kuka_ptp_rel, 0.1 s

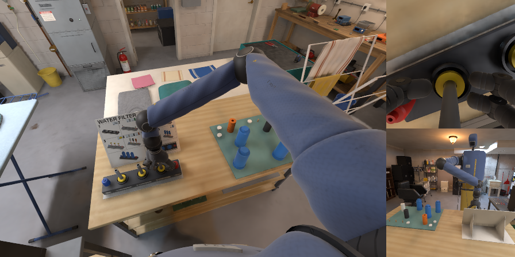R joints 85 9 -117 104 -65 -11 114, 596 90 61, 0 0 -100, 35 94 0, 46, tips 0 -35 158, 15 34 160, -15 34 160. Torso joints 904. Head -9 48. Camera 136 -16 878, 66 -11 -74, -16 -99 0

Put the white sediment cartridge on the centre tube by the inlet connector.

PTP_REL {A1 0.18, A2 0.04, A3 0.15, A4 0.18, A5 -0.17, A6 0.13, A7 0.14}
GRIP(48.2)
SET_thumb({thumb_x 0.0, thumb_y -2.1, thumb_z 3.0})
SET_index({index_x 0.0, index_y 2.9, index_z 4.1})
SET_middle({middle_x 0.0, middle_y 2.4, middle_z 4.1})
